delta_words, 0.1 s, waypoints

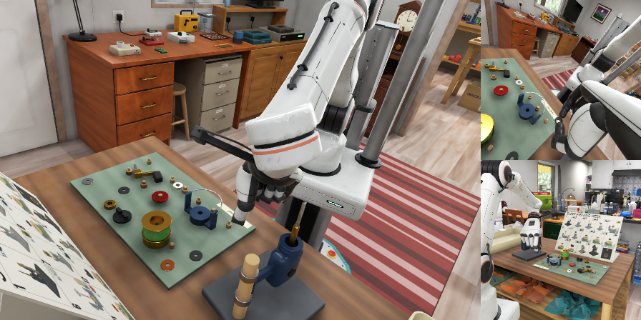R 72 444 511, -12 99 3, 29 1 96, 4, tips 24 48 154, 26 83 156, 10 63 91, -14 60 81, -31 59 74. Base. Camera 520, 8 53 84, 99 -15 0

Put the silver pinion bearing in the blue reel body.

R right 11 up 36 near 16 ccw 14 close 3t501506498i501494498m500500499r499502498l500500499 B500500500
